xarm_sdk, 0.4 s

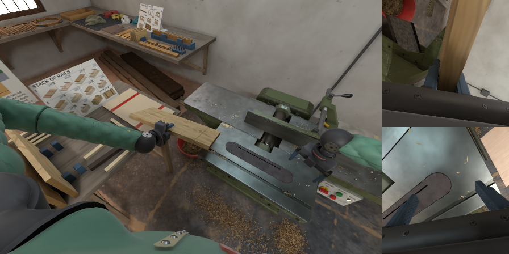R 576 -369 934, 0 0 -100, -70 -71 0, 110. L 619 268 960, 86 -18 -47, 46 -8 88, 22. Base. Head 16 49. Camera 137 22 1581, 63 18 -76, 27 -96 0
right.set_servo_cartesian([576.0, -368.5, 934.0, -179.9, 0.1, -44.6])
right.set_gripper_position(847)
left.set_servo_cartesian([619.2, 267.6, 960.0, 118.0, 0.8, 78.8])
left.set_gripper_position(170)
base.move(0.0, 0.0, 0.0)
head.move(15.9, 48.8)

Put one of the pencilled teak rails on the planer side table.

right.set_servo_cartesian([576.1, -369.3, 933.4, -179.9, 0.1, -44.6])
left.set_servo_cartesian([578.7, 161.3, 952.2, 106.8, 1.3, 74.6])
left.set_gripper_position(1)
head.move(15.8, 48.7)
